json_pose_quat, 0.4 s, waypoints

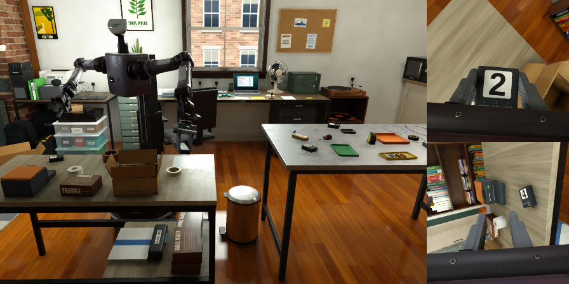R 467 -162 234, 67 59 -44, -33 -30 -90, 30. L 259 786 185, 37 29 -88, 93 -21 32, 54. Base. Camera 1158 1778 710, -70 -63 -34, -67 74 1
{"right": {"position": [0.467, -0.162, 0.234], "rotation": [0.480, -0.776, 0.346, -0.219], "gripper": 0.030}, "left": {"position": [0.259, 0.786, 0.185], "rotation": [0.009, 0.738, 0.630, 0.240], "gripper": 0.054}, "base": [0.000, 0.000, 0.000]}

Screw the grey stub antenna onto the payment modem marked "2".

{"right": {"position": [0.467, -0.163, 0.234], "rotation": [0.481, -0.775, 0.346, -0.219]}, "left": {"position": [0.249, 0.845, 0.090], "rotation": [-0.149, 0.741, 0.611, 0.236], "gripper": 0.044}}
